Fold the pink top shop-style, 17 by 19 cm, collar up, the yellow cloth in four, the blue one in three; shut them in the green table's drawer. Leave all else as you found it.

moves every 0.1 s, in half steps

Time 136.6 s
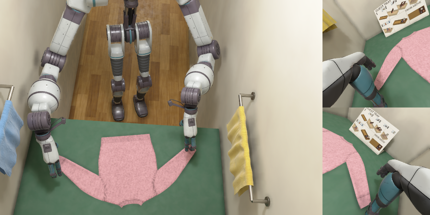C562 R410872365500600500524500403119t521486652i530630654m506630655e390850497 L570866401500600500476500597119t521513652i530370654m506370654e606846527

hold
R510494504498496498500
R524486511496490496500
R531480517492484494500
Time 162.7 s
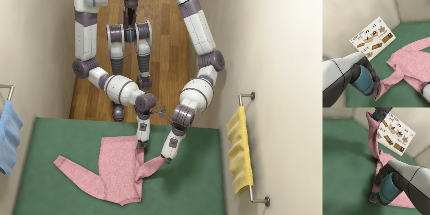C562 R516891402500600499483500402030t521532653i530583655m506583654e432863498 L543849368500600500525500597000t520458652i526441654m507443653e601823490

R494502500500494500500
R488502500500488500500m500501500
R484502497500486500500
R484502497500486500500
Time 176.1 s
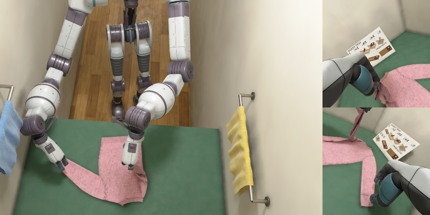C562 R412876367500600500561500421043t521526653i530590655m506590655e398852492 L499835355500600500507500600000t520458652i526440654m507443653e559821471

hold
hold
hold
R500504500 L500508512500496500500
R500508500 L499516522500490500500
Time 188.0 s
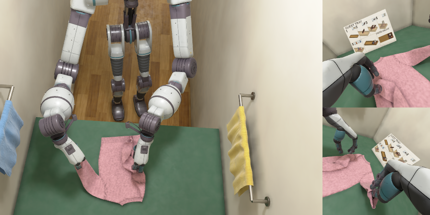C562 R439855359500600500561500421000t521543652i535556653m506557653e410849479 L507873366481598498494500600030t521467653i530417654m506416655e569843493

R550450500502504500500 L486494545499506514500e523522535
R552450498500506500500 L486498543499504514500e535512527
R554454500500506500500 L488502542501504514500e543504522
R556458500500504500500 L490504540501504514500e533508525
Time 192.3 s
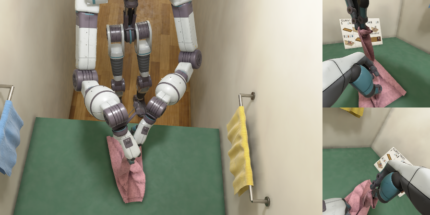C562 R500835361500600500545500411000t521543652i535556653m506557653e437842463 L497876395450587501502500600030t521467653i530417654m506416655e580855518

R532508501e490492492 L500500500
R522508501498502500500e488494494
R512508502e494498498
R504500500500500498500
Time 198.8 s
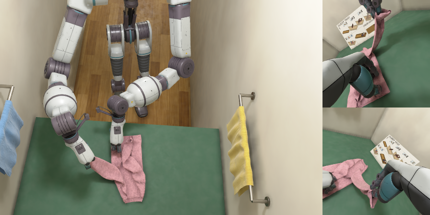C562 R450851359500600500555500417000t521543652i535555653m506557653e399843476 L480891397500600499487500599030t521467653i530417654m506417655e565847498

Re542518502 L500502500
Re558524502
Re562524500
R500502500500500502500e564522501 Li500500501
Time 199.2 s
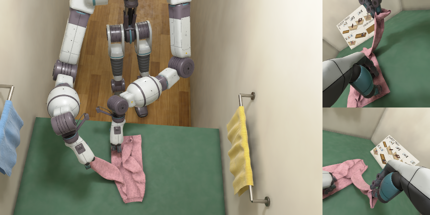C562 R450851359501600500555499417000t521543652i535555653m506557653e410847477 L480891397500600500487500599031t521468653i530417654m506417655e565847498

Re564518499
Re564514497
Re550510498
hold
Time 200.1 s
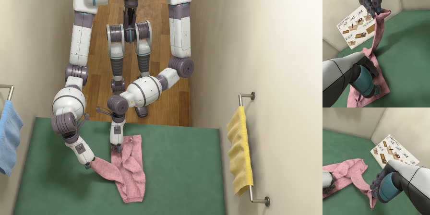C562 R450851359500600500555500417000t521543652i535555653m506557653e424851476 L480891397500600499487501599030t521468653i530417655m506417655e565847498

Lt500500501
R492506502498500504500
R480514505496500508500
R474520509494502508500
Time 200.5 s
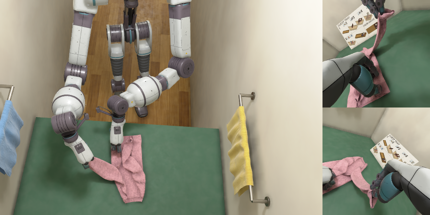C562 R448852360497600498555500417000t521543652i535556653m506557653e422851478 L480891397500600500487500599030t521467654i530417654m506417655e565847498

R472522511494502510500
R469526513494502512500
R465528513491502514500 Lt501501500
R463534515491504514500t503522492 Li500501501
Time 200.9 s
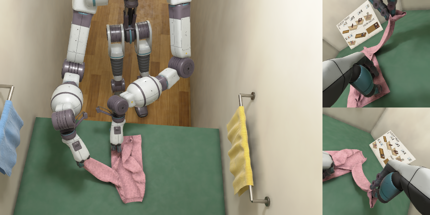C562 R440859362487599492554500416000t521543652i535556653m506557653e417854485 L480891397500600500487500599030t521467654i530417654m506417655e565847498

R463536515491504514500e484518543
R465540515491502514500e486518543 Lt500501500
R467542515491502514500
R467542515494502512500
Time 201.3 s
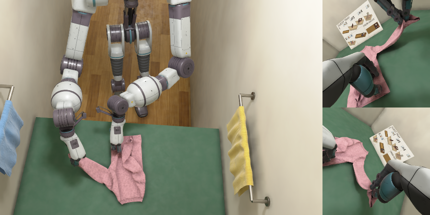C562 R432867365477596486552500415000t521543652i535556653m506557653e413858494 L480891397500600500487500599030t521467654i530417655m506417655e565847498

R469538513494504512500
R474536511494504510500 Lt500501499i500500499
R480536509494502510500
R482530509496502510500
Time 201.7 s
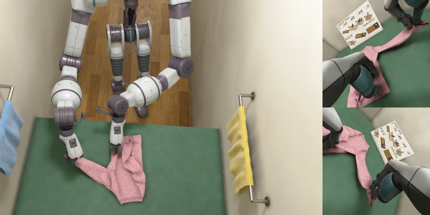C562 R426875367470594483550500414000t521543652i535556653m506557653e410860501 L480892397500600500487500599030t521467653i530417654m506417655e565847498

R484528507496502508500
R488518506 Lm500501500
Lt500496500i500502500m500502500
R500500500 Lt501493499i500505499m500503499
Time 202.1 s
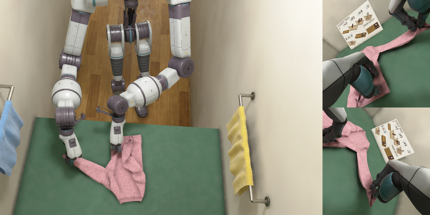C562 R424878368468593481550500413000t521543652i535556653m506557653e409861505 L480891397500600499487501599030t521467652i530417654m506417655e565847498

hold
L500502500
Lt500500501i500500501
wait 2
Lm500502500
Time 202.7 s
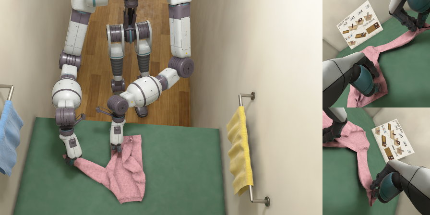C562 R424878368468593481550500413000t521543652i535556653m506557653e409861505 L480892397500600499487501599021t522462653i530421654m506419654e565847498

R502496496 Lt499502500m500502501
R511486484502500498500
R519476477502500496500
R523470473502500496500
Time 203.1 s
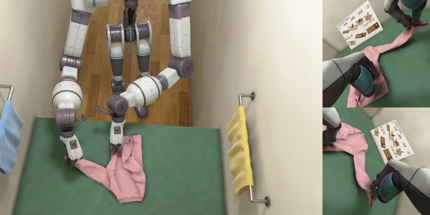C562 R426875366469593482550500413000t521543652i535556653m506557653e411860501 L480891397500600499487501599022t522463653i530421655m506421655e565847498

R523472475502500496500 L500496500
R525470475502500496500 L500476500
R529468475502500494500 L502462500e507488486
R533464475502500494500 L504456500t500502501i500499500m500498500
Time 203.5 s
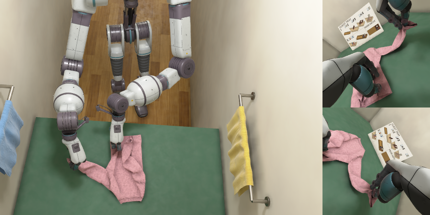C562 R432869360472595484550500413000t521543652i535556653m506557653e414858493 L480887397500600499487501599022t521463653i530421655m506421655e566846497

R535464475504500494500 L508464498500502502500t500504501i500496500m500495500
R537466477504500494500e530486457 L514474499502506508500m500496500
R539462478504500494500e532486459 L526476493502508510500t500502500
R543460480504500494500e530484461 L540478490500510512500
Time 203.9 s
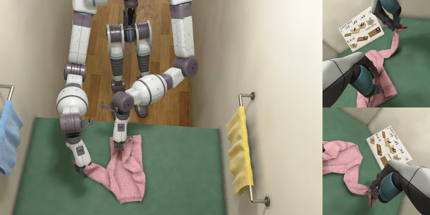C562 R441860355477596487550500413000t521543652i535556653m506557653e420855484 L484880396495600500491500600030t521467653i530417655m506417655e571845496

R545454484502500492500 L553476484499510514500
R549454488504502490500 L567480479501510514500
R550452490506504490500 L577482473501512516500
R554448492506504490500 L585484467499512516500e574478513
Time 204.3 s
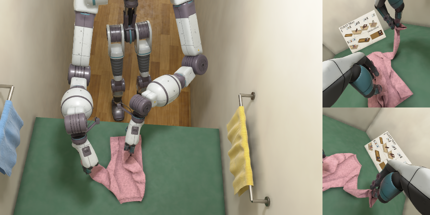C562 R452849352484598491548500412000t521543652i535556653m506557653e427850475 L499875391484599501500499600030t521467653i530417655m506417655e583842499

R558450494504504490500 L586486463499512516500e572474511
R558454496504506490500e523480469 L580488463499512516500
R558460500504504490500e505478472 L572492463500512512500
R558472502506504490500e509482476 L562496462500512506500
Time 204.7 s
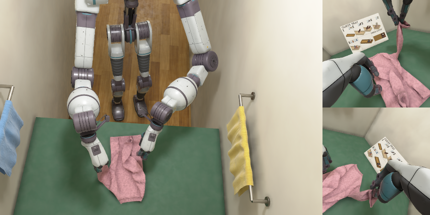C562 R466840352490599495545500411000t521543652i535556653m506557653e432846469 L515873383475597502509500600030t521467653i530417655m506417655e597837501

R556484502504504490500e505486482 L554496462500514502500
R556494502504506492500e500492488 L552498462500512502500
R556498504502506494500e506494492 L548496460500512502500
R554500506502506494500e504494494 L541498464500512500500
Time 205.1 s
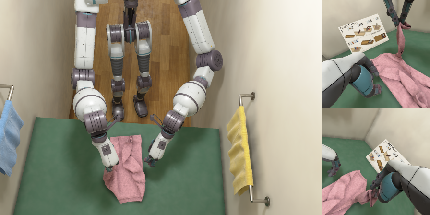C562 R478839353495600498541500409000t521543652i535556653m506557653e433844466 L526872375474597505519500598030t521467653i530417655m506417655e601831497

R552498506500506496500e500494492 L539496464500510500500
R548500506500506496500e512498494 L535498465500508500500
R546502506502506496500e518500497 L531500467500508500500
R546498506502504496500e504494492 L529498467498508500500
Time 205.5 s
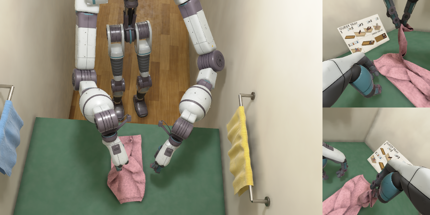C562 R489838354498600499537500407000t521543652i535556653m506557653e436843465 L533872367475597507526500597030t521467653i530417655m506417655e602826493

R544498506500504496500e496490492 L525498473498506500500
R540502508500504496500e508498496 L511502486500504500500
R534498507500504496500e518500499 L502500496
R520500505
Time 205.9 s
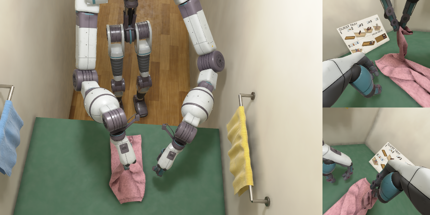C562 R497838356500600500534500406000t521543652i535556653m506557653e437842463 L536872365475597507528500596030t521467653i530417655m506417655e601824490

hold
hold
hold
hold
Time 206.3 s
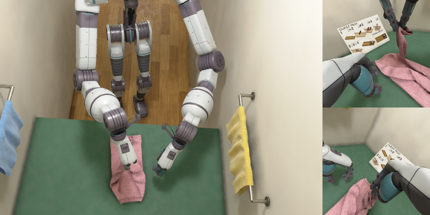C562 R497838356500600500534500406000t521543652i535556653m506557653e438842464 L536872365475597507528500596030t521467653i530417655m506417655e601824491

hold
R500500500
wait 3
R504506510500504500500e484500501
R509514522502506500500e470502505
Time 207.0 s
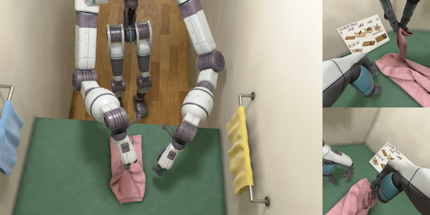C562 R498839357500600500532500405000t521543652i535556653m506557653e436842464 L536872365475597507528500596030t521467653i530417655m506417655e601824491

R511518528500508500500e479510513
R511518528500508500500
R511520530500508500500
R509520530500510500500
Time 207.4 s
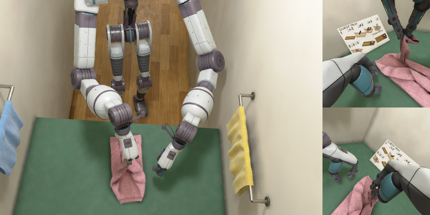C562 R500843364500600499526500404000t521543652i535556653m506557653e434845468 L536872365475597507528500596030t521467653i530417655m506417655e601824491

R503524530502510500500
R499526530502510500500
R497530530500510500500
R493534530500510500500
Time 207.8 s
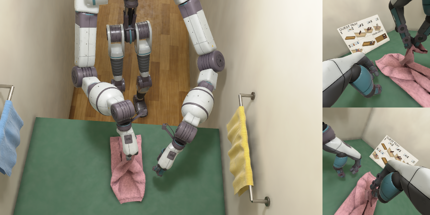C562 R500849370500600500519500402000t521543652i535556653m506557653e434850474 L536872365475597507528500596030t521467653i530417655m506417655e601824490

R491538532500510500500
R489540532500510500500
R487544531502510500500
R487544529502510500500
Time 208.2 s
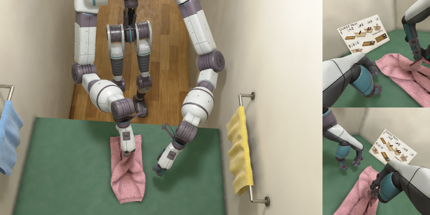C562 R497857376500600500512500401000t521543652i535556653m506557653e432856483 L536872365475597507528500596030t521467653i530417655m506417655e601824491

R487546529500512502500
R487546529500512502500
R485544529500510500500
R485542529500508500500
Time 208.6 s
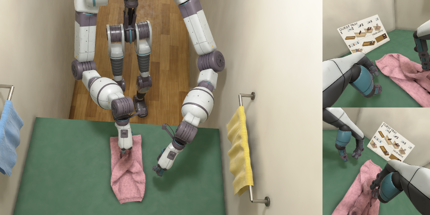C562 R494867383500600500504500400000t521543652i535556653m506557653e430860492 L536872365475597507528500596030t521467653i530417655m506417655e601824491

R483542527500508500500
R483538525500508500500
R483536525500508500500
R483534523500508500500
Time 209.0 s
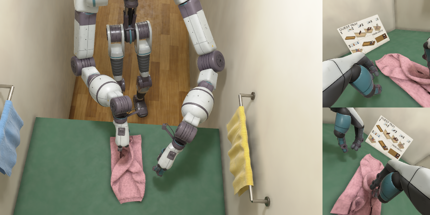C562 R490876389500600500497500400000t521543652i535556653m506557653e427864501 L536872365475597507528500596030t521467653i530417655m506417655e601824490

R483532519500506500500
R485530517500506502500e485506523
R489530516
R491530514500504500500
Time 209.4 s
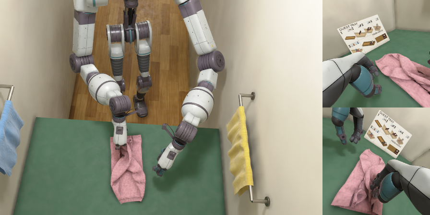C562 R487883393500600500493500400000t521543652i535556653m506557653e425865507 L536872365475597507528500596030t521467653i530417655m506417655e601824491

R492530512
R492526510
R494516506
R498504502
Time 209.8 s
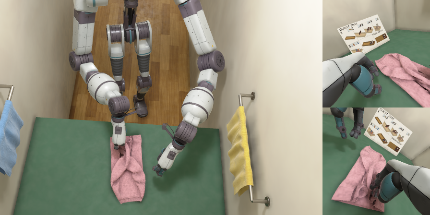C562 R486887395500600500492500400000t521543652i535556653m506557653e423866511 L536872365475597507528500596030t521467653i530417655m506417655e601824491

hold
L500500500
hold
Ri494490495
Rt502514495i494498498m500503499
Rt501501499i496511501m499516501
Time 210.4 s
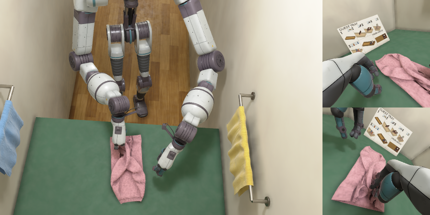C562 R486887395500600500492500400000t521544652i534557653m506558653e423866511 L536872365475597507528500596030t521467653i530417655m506417655e601824490

Rt501493501i496521501m499522502
Rt502489502i498520501m500518502
Ri498516501m500510501
Rt500496501i499506500
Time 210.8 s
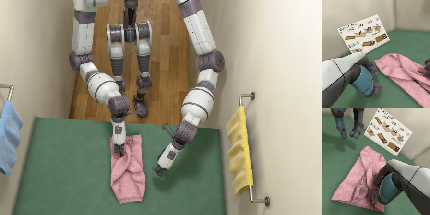C562 R486887395500600500492500400025t521535653i529581655m506580654e423866511 L536872365475597507528500596030t521467653i530417655m506417655e601824490

Ri500501500
Rt500501500
Rt500501500
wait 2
R500496500
R500482500
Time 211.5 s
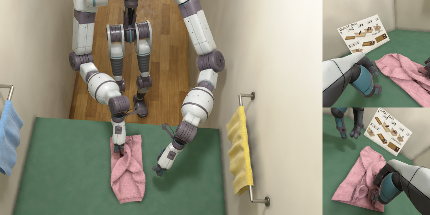C562 R486887395500600500492500400025t522536653i530581655m506581654e423866511 L536872365475597507528500596030t521467653i530417655m506417655e601824490

R500468500
R500466500
R500472498502498500500
R498480492502496500500
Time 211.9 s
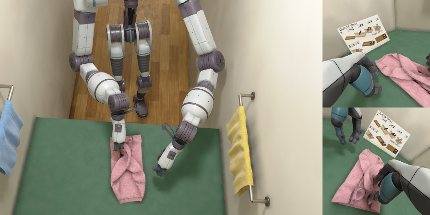C562 R486880395500600500493500400025t522536653i530581655m506581654e424866508 L536872365475597507528500596030t521467653i530417655m506417655e601824490

R497484484500494500500
R493486472500494500500
R492484460500492500500
R490486448500492500500
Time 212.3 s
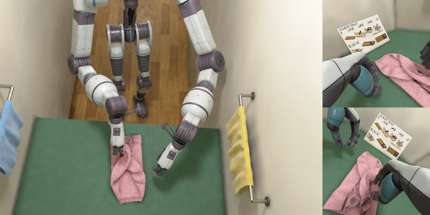C562 R484876387500600500499500400025t522536653i530581655m506581654e423864503 L536872365475597507528500596030t521467653i530417655m506417655e601824490

R489488437500492500500
R487490429500492500500
R487492425498492498500
R489494429498492498500
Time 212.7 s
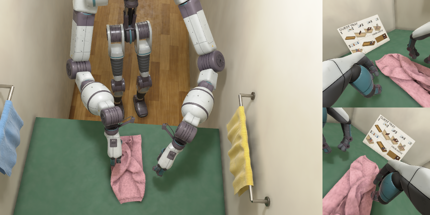C562 R482875372500600500505500400025t522536653i530581655m506581654e423859491 L536872365475597507528500596030t521467653i530417655m506417655e601824490

R491498434500492500500
R493502434500494500500e500474452
R495508432498494500500
R495512434498494500500
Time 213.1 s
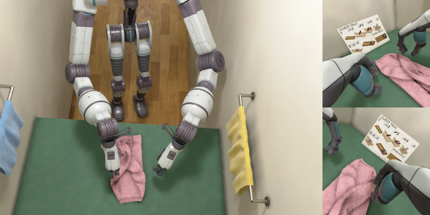C562 R480876357500600501510501400025t522536653i530581655m506581654e424853480 L536872365475597507528500596030t521467653i530417655m506417655e601824491

R494514440498496500500
R496516450498496500500
R500520462498496498500
R499522474
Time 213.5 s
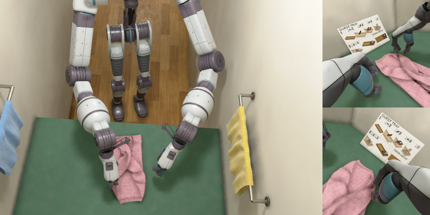C562 R479880347500600501513501401025t522536653i530581655m506581654e426849473 L536872365475597507528500596030t521467653i530417655m506417655e601824490

R499522484498498500500
R500528490
R502536494
R502540496
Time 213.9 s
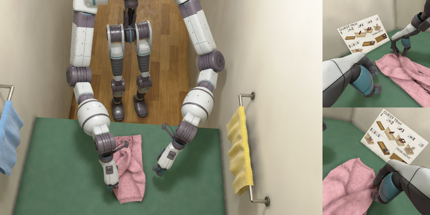C562 R479886345500600500514500401025t522536653i530581655m506581654e427848473 L536872365475597507528500596030t521467653i530417655m506417655e601824490

R502536496
R506522498
R512506500
R514500501
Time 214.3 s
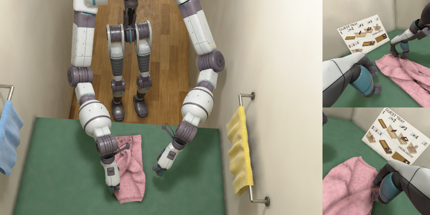C562 R481890344500600500514500401025t521536653i530581655m506581654e428849473 L536872365475597507528500596030t521467653i530417655m506417655e601824490

R514500501
R514500499
R514500499
R516500501
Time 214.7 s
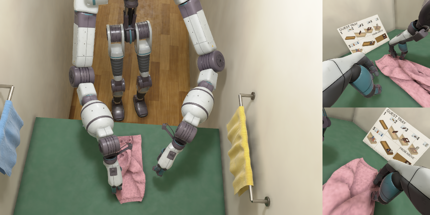C562 R484890344500600500514500401024t521536653i530581655m506581654e430849473 L536872365475597507528500596030t521467653i530417655m506417655e601824490

R516500501
R516500501
R514500501
hold
